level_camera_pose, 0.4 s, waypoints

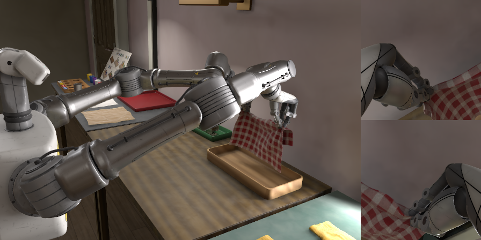R 361 394 1073, 14 99 8, 86 -16 49, 0, tips 17 41 135, 26 51 135, 7 51 135, -11 47 60. L 263 393 1246, 14 99 8, -86 16 -49, 0, tips 18 -50 134, 28 -54 136, 4 -46 133, -11 -47 60. Base. Camera 626, 0 34 94, 100 -1 0
R590599518514599508586484549000t500500500i500500500m500500500r500500500 L566598562514599508414516451000t500500500i500500500m500500500r500500500 B500500500

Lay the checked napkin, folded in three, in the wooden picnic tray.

R593600520515599508586483549000t502523491i496491496m498490494 L568600563515599509414517451000t501480491i494513495m502505497
